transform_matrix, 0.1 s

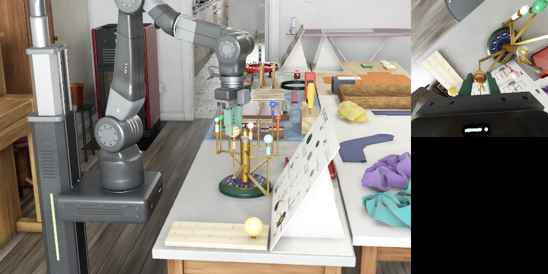R 446 -214 1003, 0 0 -100, 50 87 0, 31. Camera 566 -1750 1435, -12 95 -28, 99 12 -2
matrix: -0.866 0.500 0.003 0.446 0.500 0.866 0.001 -0.214 -0.002 0.002 -1.000 1.003; gripper: 0.031

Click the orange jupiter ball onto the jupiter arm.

matrix: -0.866 0.500 0.002 0.446 0.500 0.866 0.001 -0.214 -0.001 0.002 -1.000 0.999; gripper: 0.000
